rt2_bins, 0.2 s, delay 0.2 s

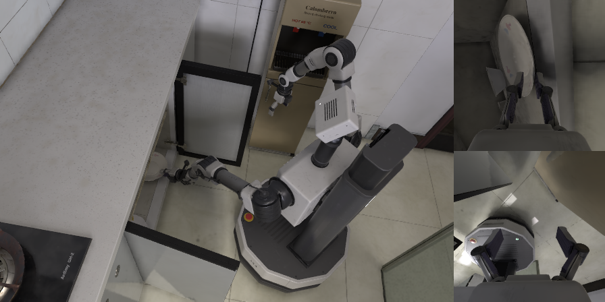R 437 -247 540, 0 0 -100, 0 -100 0, 96. L 713 282 102, 77 27 -57, -54 -18 -82, 22. Camera -174 810 1832, 37 -44 -82, -66 -74 10

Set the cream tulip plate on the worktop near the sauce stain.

0 128 128 128 128 128 128 0 129 128 127 128 128 128 254
